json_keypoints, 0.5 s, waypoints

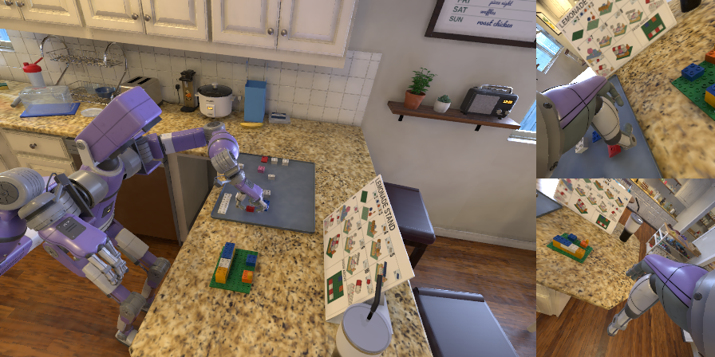R 382 -334 245, 0 0 -100, 100 0 0, 96, tips 15 -12 123, 21 106 124, 4 106 125, -13 107 122. L 588 123 75, 0 0 -100, -99 -11 0, 24, tips 16 -20 106, 16 -74 108, 6 -44 74, -10 -40 66. Base. Camera 811 -610 782, -18 79 -58, 96 27 8
{"right": {"points": [381.9, -334.4, 365.2, 324.1, -334.3, 245.2, 440.1, -334.3, 245.3], "thumb": [14.9, -12.1, 123.1], "index": [21.1, 105.7, 124.2], "middle": [4.0, 106.3, 125.3], "ring": [-12.5, 106.7, 121.6]}, "left": {"points": [588.0, 123.0, 195.3, 566.2, 120.1, 75.3, 610.0, 124.9, 75.3], "thumb": [16.0, -19.7, 106.3], "index": [16.4, -74.1, 107.7], "middle": [6.5, -43.6, 74.0], "ring": [-10.0, -40.2, 65.9]}, "base": [0.0, 0.0, 0.000]}

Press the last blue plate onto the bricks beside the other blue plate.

{"right": {"points": [381.9, -334.6, 365.3, 324.0, -334.6, 245.3, 440.0, -334.6, 245.3]}, "left": {"points": [597.4, 258.9, 172.6, 575.4, 256.4, 52.6, 619.3, 260.3, 52.6], "thumb": [16.5, -19.9, 107.0], "index": [16.9, -74.7, 107.6], "middle": [6.5, -43.7, 74.1], "ring": [-10.0, -40.3, 65.6]}, "base": [0.1, -0.1, 0.000]}
